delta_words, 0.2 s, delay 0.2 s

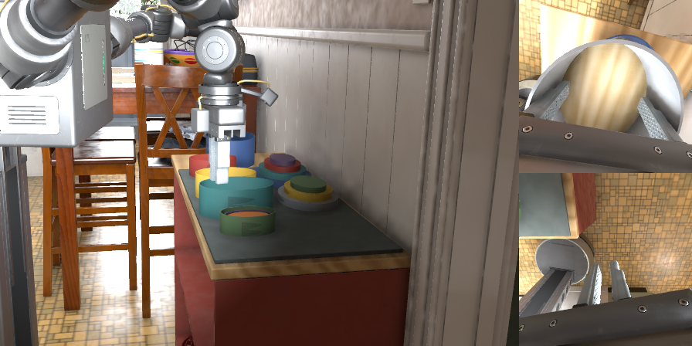R -63 245 997, 0 100 0, 42 0 -91, 15. L -119 305 2051, 0 100 0, 98 0 21, 103. Base. Camera 451, 1 23 97, 100 -2 0

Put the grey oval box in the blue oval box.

R away 1 L left 1 away 1 tipaway 0 open 3 B500500511
